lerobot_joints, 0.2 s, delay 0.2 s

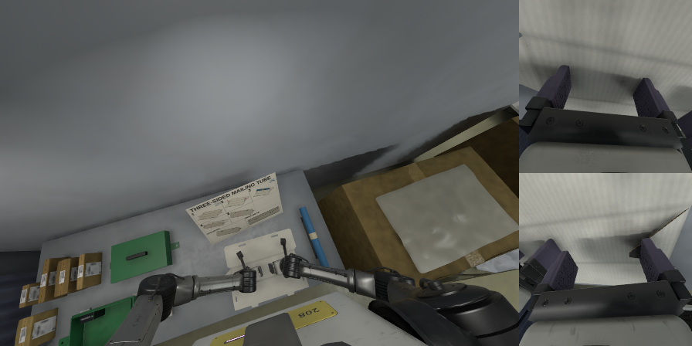R joints -12 25 -62 91 6 -54 62, 98 -89 43, 0 17 -98, -1 -98 -17, 94. L joints 20 17 -114 81 14 -58 105, 96 69 14, 0 0 -100, -1 -100 0, 94. Torso joints 676. Base. Camera 215 -15 1000, 36 -10 -93, -27 -96 0
{"right_j1.pos": -12.4, "right_j2.pos": 25.3, "right_j3.pos": -62.1, "right_j4.pos": 91.0, "right_j5.pos": 5.7, "right_j6.pos": -54.1, "right_j7.pos": 62.5, "right_grip.pos": 100, "left_j1.pos": 20.4, "left_j2.pos": 17.5, "left_j3.pos": -113.5, "left_j4.pos": 80.7, "left_j5.pos": 14.1, "left_j6.pos": -57.6, "left_j7.pos": 104.9, "left_grip.pos": 100, "t1.pos": 676.1, "forward.pos": 0.0, "left.pos": 0.0, "turn_left.pos": 0.0}

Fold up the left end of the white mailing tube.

{"right_j1.pos": -11.5, "right_j2.pos": 24.2, "right_j3.pos": -63.1, "right_j4.pos": 87.9, "right_j5.pos": 5.7, "right_j6.pos": -52.2, "right_j7.pos": 63.0, "right_grip.pos": 100, "left_j1.pos": 20.2, "left_j2.pos": 17.2, "left_j3.pos": -113.7, "left_j4.pos": 80.0, "left_j5.pos": 14.1, "left_j6.pos": -57.1, "left_j7.pos": 104.6, "left_grip.pos": 100, "t1.pos": 675.2, "forward.pos": 0.0, "left.pos": 0.1, "turn_left.pos": 0.0}
